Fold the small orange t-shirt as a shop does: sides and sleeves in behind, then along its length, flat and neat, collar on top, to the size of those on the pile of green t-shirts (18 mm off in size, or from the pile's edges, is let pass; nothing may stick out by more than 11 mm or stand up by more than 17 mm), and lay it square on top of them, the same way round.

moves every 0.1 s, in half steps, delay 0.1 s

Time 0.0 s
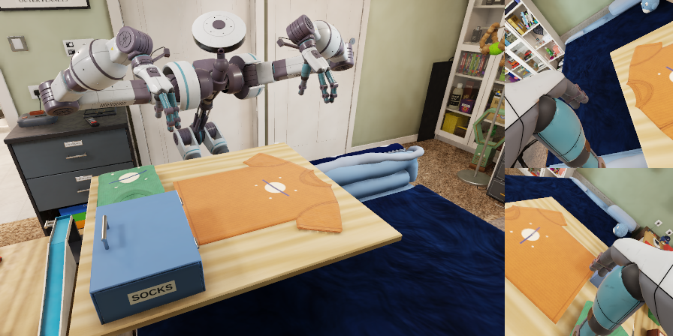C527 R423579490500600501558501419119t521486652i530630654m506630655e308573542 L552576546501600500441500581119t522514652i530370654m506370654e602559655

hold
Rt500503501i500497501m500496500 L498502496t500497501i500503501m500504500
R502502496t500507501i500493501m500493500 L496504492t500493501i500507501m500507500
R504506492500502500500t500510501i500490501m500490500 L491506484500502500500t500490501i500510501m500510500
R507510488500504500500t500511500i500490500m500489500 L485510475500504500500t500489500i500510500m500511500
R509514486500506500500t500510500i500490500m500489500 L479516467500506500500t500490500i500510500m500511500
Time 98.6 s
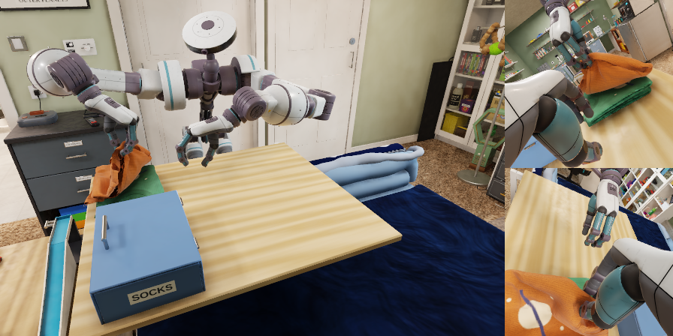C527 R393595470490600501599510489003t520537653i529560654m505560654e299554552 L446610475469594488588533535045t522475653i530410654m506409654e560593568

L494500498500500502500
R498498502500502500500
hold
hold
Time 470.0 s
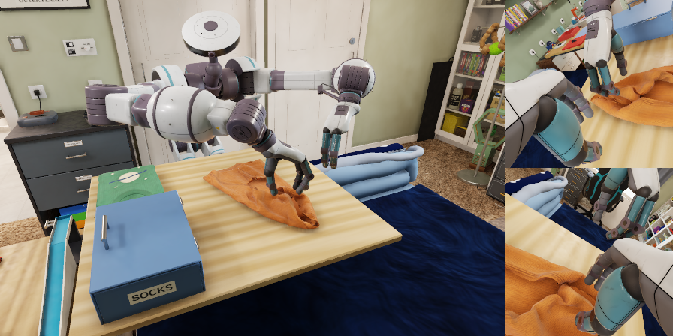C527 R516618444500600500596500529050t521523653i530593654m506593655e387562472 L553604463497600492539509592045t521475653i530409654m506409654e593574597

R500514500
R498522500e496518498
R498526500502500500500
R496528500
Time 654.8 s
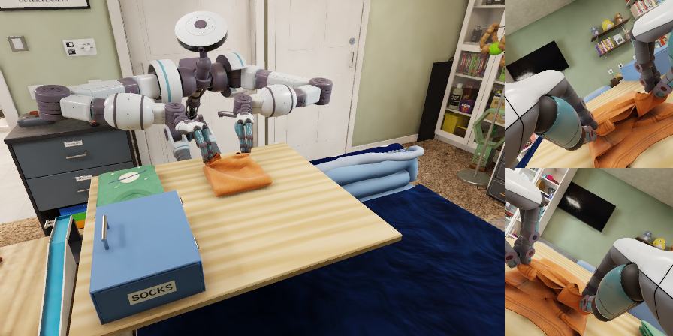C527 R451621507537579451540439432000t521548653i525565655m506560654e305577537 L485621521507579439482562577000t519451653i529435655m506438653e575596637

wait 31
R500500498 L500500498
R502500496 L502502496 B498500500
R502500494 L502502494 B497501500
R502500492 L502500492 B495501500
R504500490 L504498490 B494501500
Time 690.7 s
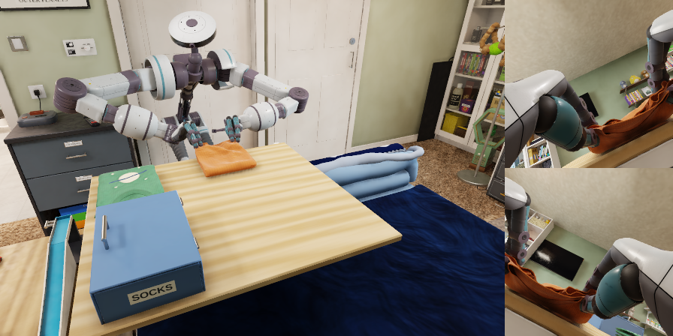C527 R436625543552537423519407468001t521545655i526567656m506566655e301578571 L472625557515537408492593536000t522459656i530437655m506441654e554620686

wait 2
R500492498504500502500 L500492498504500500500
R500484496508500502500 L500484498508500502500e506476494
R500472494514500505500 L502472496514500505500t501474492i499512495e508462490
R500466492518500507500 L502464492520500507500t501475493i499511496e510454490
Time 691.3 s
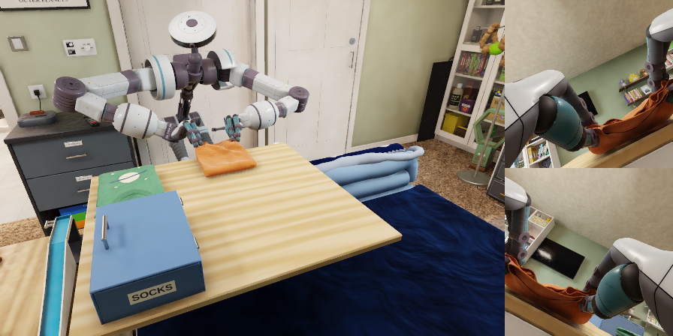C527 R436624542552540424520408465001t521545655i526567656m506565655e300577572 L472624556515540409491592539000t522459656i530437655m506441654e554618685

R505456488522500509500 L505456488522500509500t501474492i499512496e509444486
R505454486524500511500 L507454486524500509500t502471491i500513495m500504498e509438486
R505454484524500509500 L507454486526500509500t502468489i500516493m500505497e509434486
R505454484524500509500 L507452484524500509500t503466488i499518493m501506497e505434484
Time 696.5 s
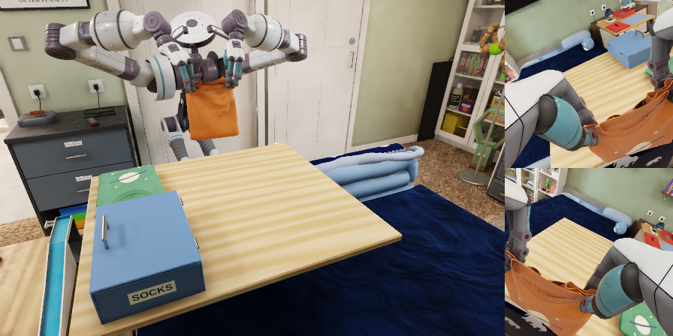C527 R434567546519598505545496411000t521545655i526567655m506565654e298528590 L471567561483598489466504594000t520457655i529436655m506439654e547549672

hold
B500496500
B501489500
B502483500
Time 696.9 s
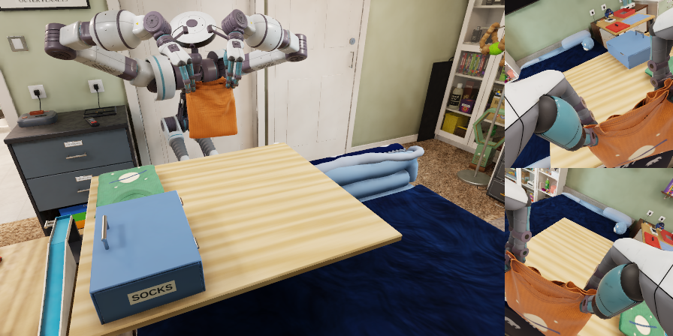C527 R434567546519598505545496411000t521545655i526567655m506565654e297528590 L471567561483598489466504594000t520457655i529436655m506439654e547549672

B503482500
B502487500
hold
hold
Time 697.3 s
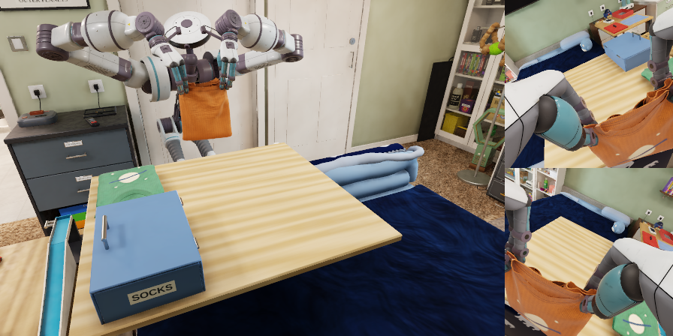C527 R428567541520598505545496411000t521545655i526567655m506565654e292528585 L465567555483598490466504594000t520457655i529436655m506439654e542549668

B500500500
B500498500
B500496500
B501495500
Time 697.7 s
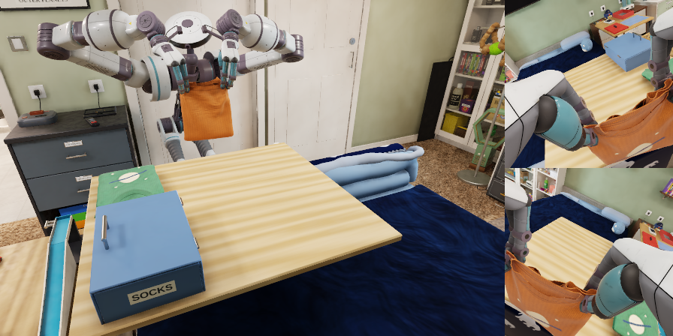C527 R429567542519598505545496411000t521545655i526567655m506565654e292528585 L466567557483598489466504594000t520457655i529436655m506439654e542549668

B501494500
B501493500
B501493500
R498500500 B501492500
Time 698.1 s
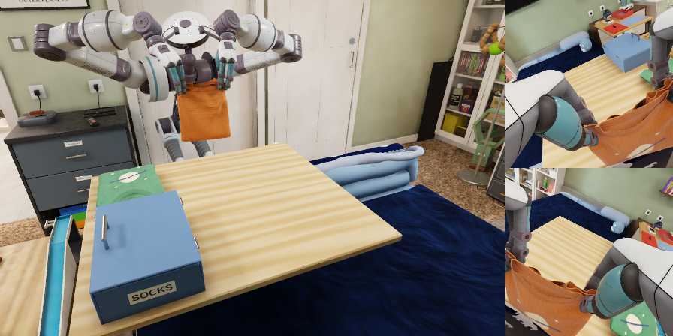C527 R426567540519598505545496411000t521545655i526567655m506565654e290528583 L464567554483598489466504594000t520457655i529436655m506439654e540549666

B501492500
B501491500
B501491500
B501490501
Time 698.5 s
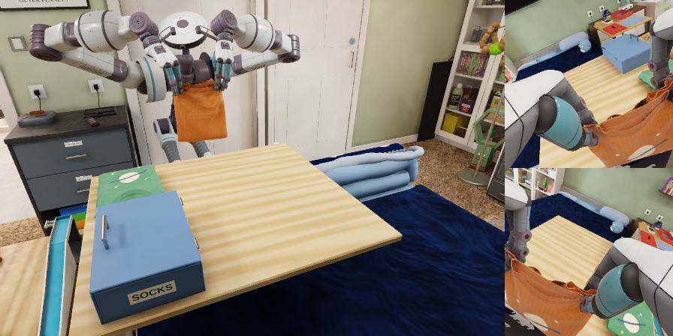C527 R424567538519598505545496411000t521545655i526567655m506565654e287528581 L461567552483598489466504594000t520457655i529436655m506439654e537549664

B501489501
B501489500
B501489500
B501489500
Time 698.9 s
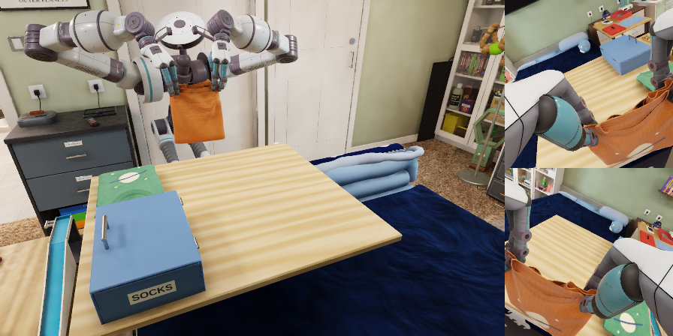C527 R420567535519598505545496411000t521545655i526567655m506565654e284528578 L458567550483598489466504594000t520457655i529436655m506439654e533549661

B502489500
B502489500
B501489500
B501490500
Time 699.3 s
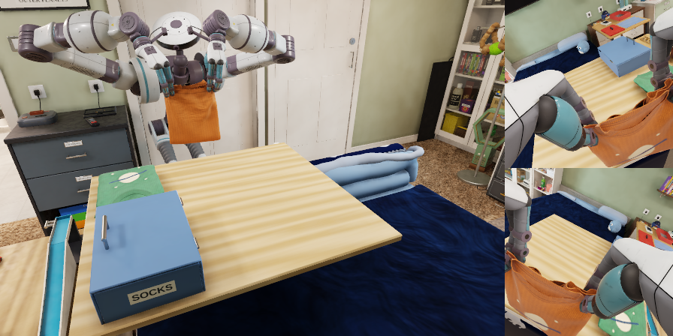C527 R417567532519598505545496411000t521545655i526567655m506565654e280528575 L454567547483598489466504594000t520457655i529436655m506439654e530549658

B501490500
B501490500
B501490500
B501491500
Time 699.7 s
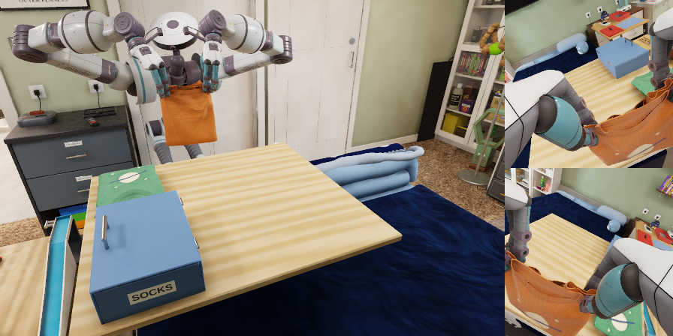C527 R413567530519598505545496411000t521545655i526567655m506565654e277528573 L450567544483598489466504594000t520457655i529436655m506439654e526549656

B501492500
B501492500
B501493500
B501494500
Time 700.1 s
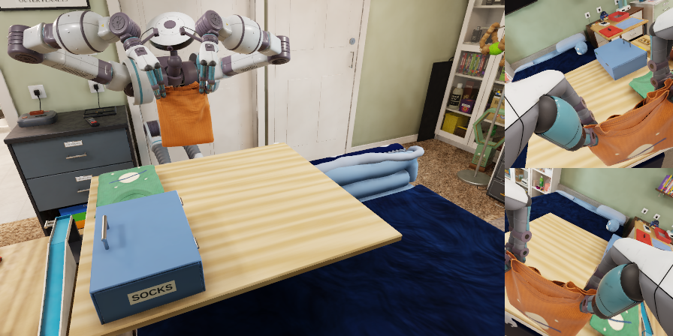C527 R410567527519598505545496411000t521545655i526567655m506565654e274528570 L448567542483598489466504594000t520457655i529436655m506439654e524549653

B501495500
B501496500
B500496500
hold
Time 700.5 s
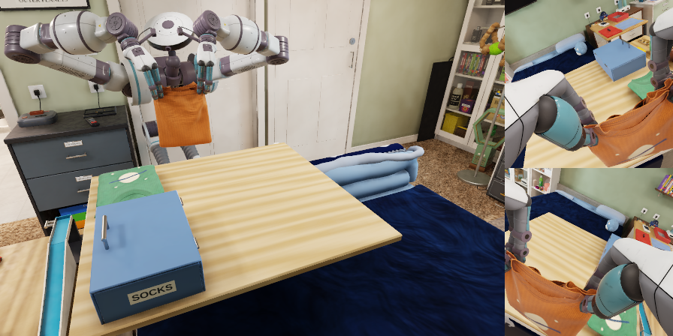C527 R409567526519598505545496411000t521545655i526567655m506565654e272528569 L446567540483598489466504594000t520457655i529436655m506439654e522549652

B500498501
hold
hold
hold
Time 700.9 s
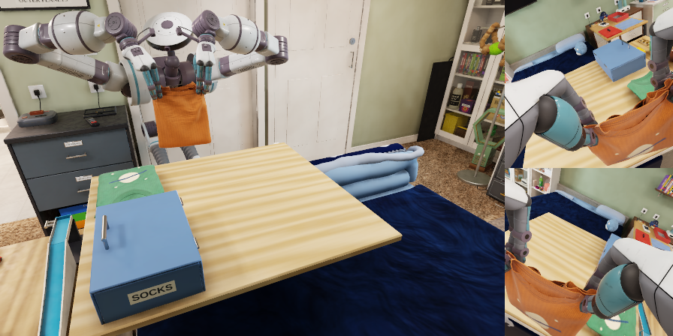C527 R408567525519598505545496411000t521545655i526567655m506565654e272528568 L445567540483598489465504594000t520457655i529436655m506439654e521549651

hold
hold
hold
hold
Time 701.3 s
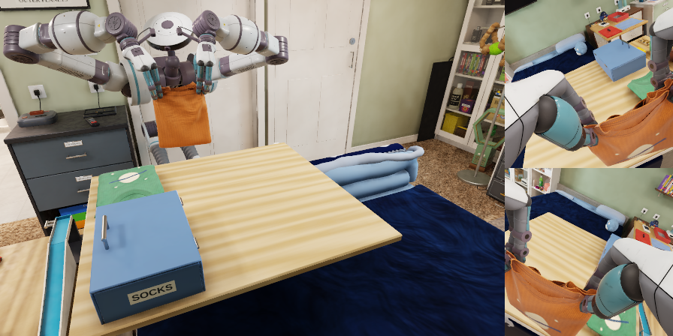C527 R408567525519598505545496411000t521545655i526567655m506565654e272528568 L445567540483598489465504594000t520457655i529436655m506439654e521549651

hold
hold
hold
hold
hold
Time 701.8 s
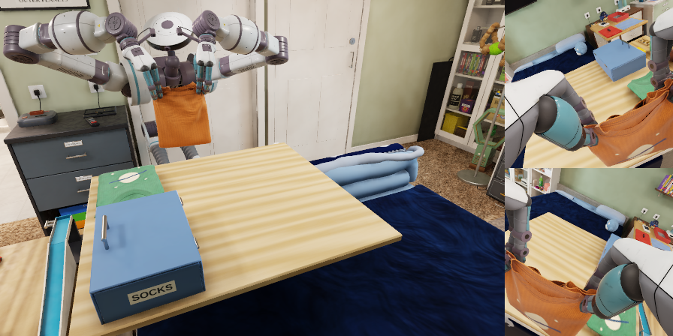C527 R408567525519598505545496411000t521545655i526567655m506565654e272528568 L445567540483598489465504594000t520457655i529436655m506439654e521549651

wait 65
R502500502 L500500504 B501500499
R502500506 L502500506 B502500499
R504500508500498500500 L504500508 B503500498
R504500510 L505500512500498500500 B505500497
R505500512 L503500516 B506499495
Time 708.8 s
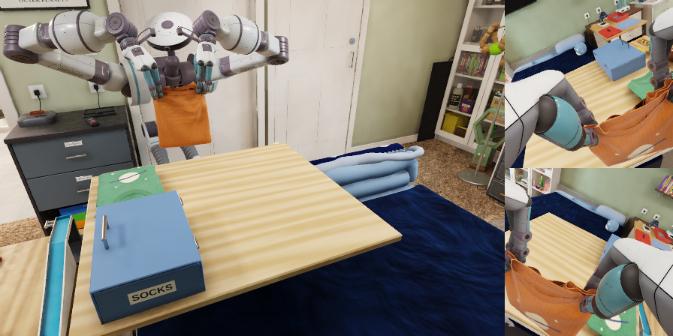C527 R409567526519598505545496411000t521545655i526567655m506565654e272528568 L446567540483598489466504594000t520457655i529436655m506439654e522549651

R505500516500498500500 L505500518500498500500 B507499495
R505500518 L505500520502498500500 B508499494
R507500520500496500500 L505498524502498500500 B510500494
R509500522 L507500526500496500500 B511500493
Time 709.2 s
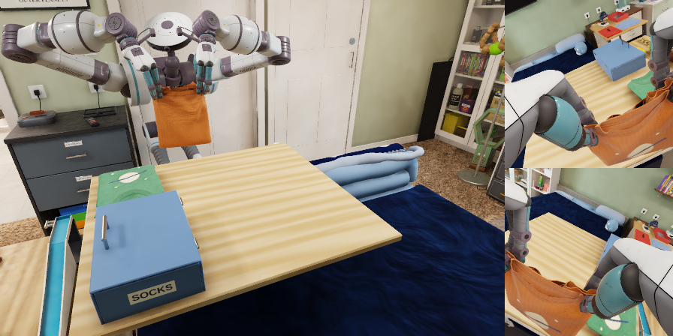C527 R408567526520598505545495411000t521545655i526567655m506565654e271527567 L445567540483598490466504594000t520457655i529436655m506439654e524549649

R511500525502496500500 L509500528500496500500 B512499492
R511500529 L509500532500496500500 B512499491
R509500530500496500500 L506498534 B513499491
R509498532500496500500 L508500538502496500500e513496527 B514499490
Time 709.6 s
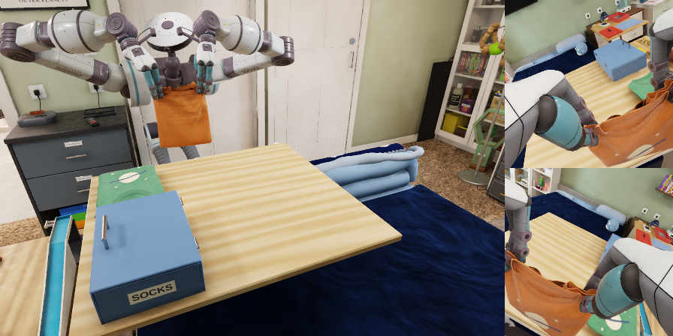C527 R409567526519598505545496411000t521545655i526567655m506565654e271526565 L445567540483598489465505594000t520457655i529436655m506439654e528549645

R513498533500496500500 L510500539502496500500e513490531 B515499490
R513500533500496500500 L510502539502496500500 B516499489
R513500533500494500500 L510500541500496500500 B516499489
R512500537502494500500 L510500542500496500500 B516499489
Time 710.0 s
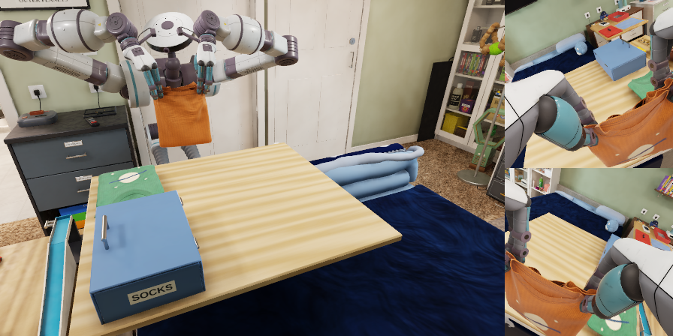C527 R409567526520598505545495411000t521545655i526567655m506565654e271524564 L446567540483598489465504594000t520457655i529436655m506439654e532548641

R512500539502496500500 L510500544502494500500 B517498489
R514498539500496500500 L510500544502494500500 B517498488
R514500537500494500500 L510500542t503476493m500505498 B517499488
R512502537502494502500e506494498 L510500544502496500500t503477493 B517499488
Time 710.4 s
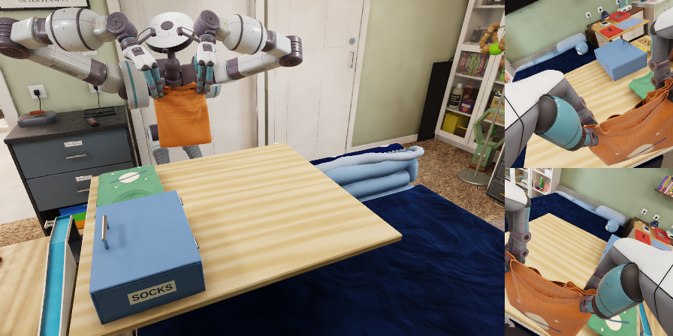C527 R409567526520598505545495411000t521545655i526567655m506565654e270522561 L446567540483598489465504594000t520457655i529436655m506439654e536549635

R512498539500494502500e506494498 L512498547500494500500 B518499488
R512498539500496500500 L512498545 B518499488
R512500537500496500500 L510500542502496500500 B517499488
R514500537502494500500 L510500542502496500500 B517498488
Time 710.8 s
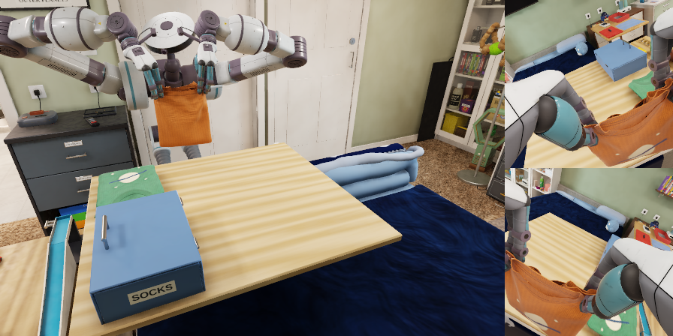C527 R409567526519598505545496411000t521545655i526567655m506565654e270520558 L446567540483598489465505594000t520457655i529436655m505440654e541549630

R512500537 L510498542502496500500e511492533 B516498489
R510500535500496500500 L508498540500496500500 B516499489
R510500535500496500500 L508500540500496500500 B515499489
R512500535500494500500 L510500539502496500500 B515499490
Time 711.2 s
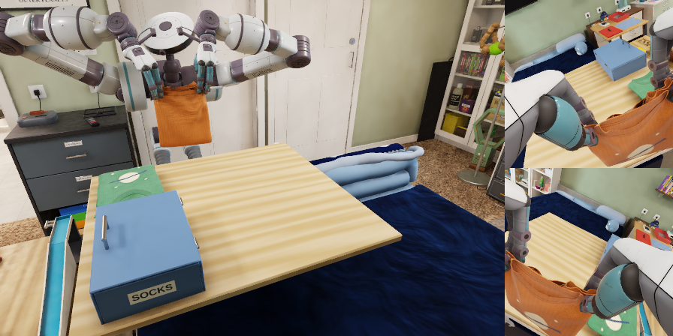C527 R409567526519598505545496411000t521545655i526567655m506565654e270518556 L446567540483598489465504594000t520457655i529436655m505440654e544548624

R511500531 L508500534502496500500 B514499491
R509500528502496500500 L509500532502496498500 B513499491
R509498526502496500500 L507500532500496498500 B512499491
R509498526500496500500 L505498530500496500500 B512499492
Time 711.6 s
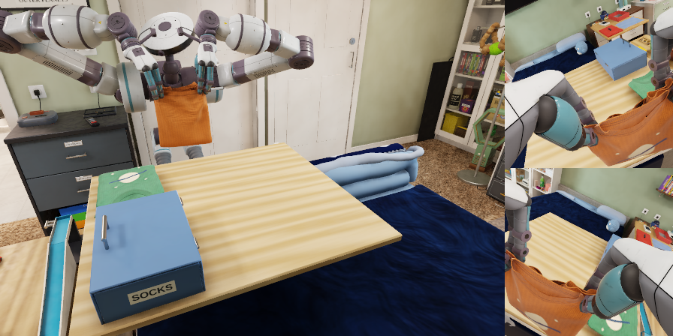C527 R409567526519598506545496411000t521545655i526567655m506565654e269516554 L446567540483598490465504594000t520457655i529436655m505440654e546548619

R507498524 L507498526 B511500493
R507500520500498500500 L507500524502498500500 B509500494
R507500516 L507502520 B508499494
R505500516500498500500 L503500518500498500500 B507499495
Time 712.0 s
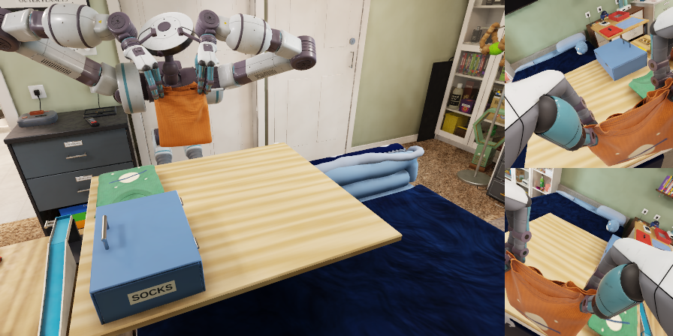C527 R409567526519598505545496411000t521545655i526567655m506565654e270514553 L446567540483598490465504594000t520457655i529436655m505440654e548548615

R501500512e502502496 L501498514500498500500 B506500496
R502500508500498500500 L501498512 B504500497
R504500506 L504500508 B503500498
R502498506 L502500506
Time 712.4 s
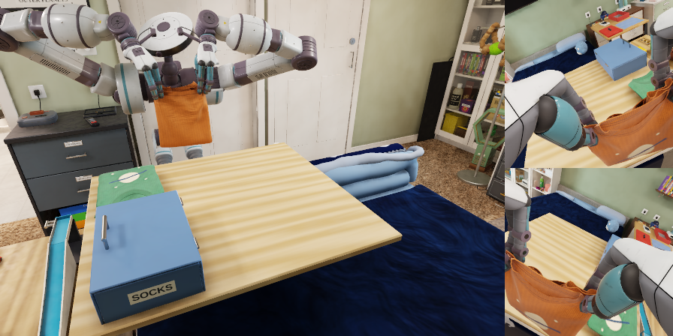C527 R409567526519598505545496411000t521545655i526567655m506565654e269514552 L446567540483598489465504594000t520457655i529436655m505440654e549548612

hold
hold
R500500500
hold
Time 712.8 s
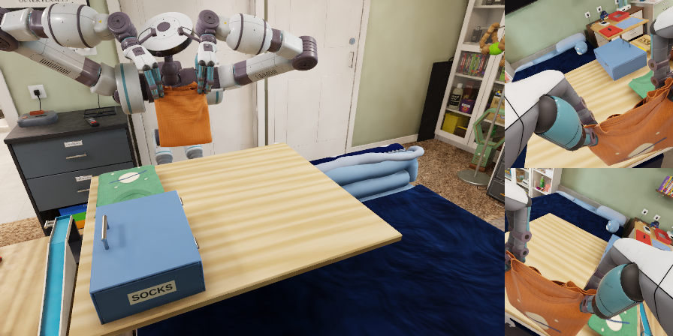C527 R409567526519598505545496411000t521545655i526567655m506565654e269513552 L446567541483598490465504594000t520457655i529436655m505440654e549548612

hold
hold
hold
hold
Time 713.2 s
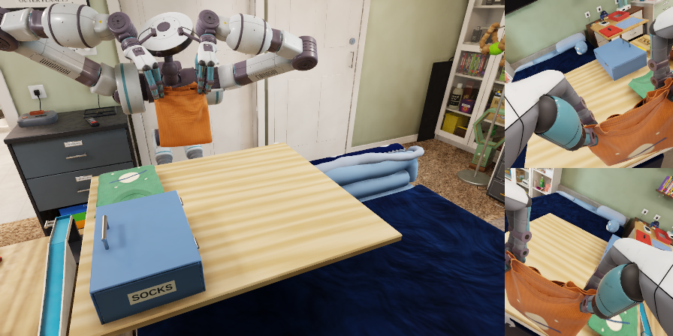C527 R409567526519598505545496411000t521545655i526567655m506565654e270513552 L446567541483598490465504594000t520457655i529436655m505440654e549548612

hold
R496500498 L496500498
R492500498 L492500498
R484500493 L484500493
R478500491 L478500491
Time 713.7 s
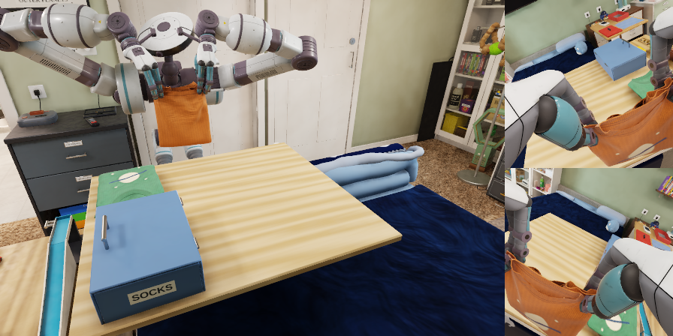C527 R408567526519598505545496411000t521545655i526567655m506565654e269514552 L445567540483598490465504594000t520457655i529436655m505440654e549548611

R471500487 L470500489
R467500484 L467500486
R463500484502500500500 L463500482
R459500482502500502500 L461500482502500500500
